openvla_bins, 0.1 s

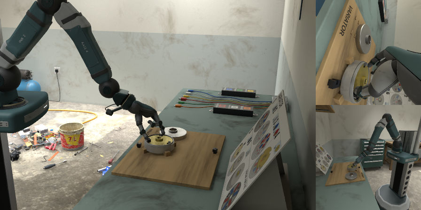R -13 105 1294, 39 88 -28, 80 -18 57, 40, tips 16 9 124, 15 85 125, 7 43 74. Base. Camera 1382, 0 -95 -31

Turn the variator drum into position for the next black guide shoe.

128 128 128 123 127 123 110 128 128 128 128 128 128 128 128 128 128 128 128
